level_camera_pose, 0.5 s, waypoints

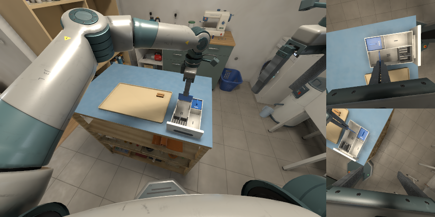R 375 232 285, 0 100 0, 100 0 9, 128. L 126 401 447, 0 100 0, -30 0 -95, 3. Camera 528, 0 76 64, 100 0 0
R594558321500600500600500509128 L531600362500600500470500405003

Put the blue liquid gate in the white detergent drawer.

L531607362499600500470500405000
